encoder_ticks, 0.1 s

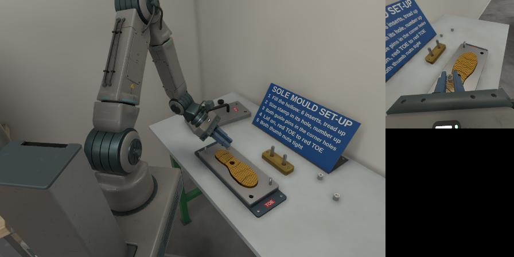R joints 4 38 -12 135 -81 45 -11, 349 -261 111, -20 -76 -62, -97 26 0, 15. Torso joints 582. Base. Camera -366 -315 711, 78 20 -59, 18 -98 -9
2098,2485,1912,3579,1124,2562,1924,15,582,0,0,2048

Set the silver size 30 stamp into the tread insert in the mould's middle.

2116,2523,1891,3598,1072,2536,1998,13,582,0,0,2048
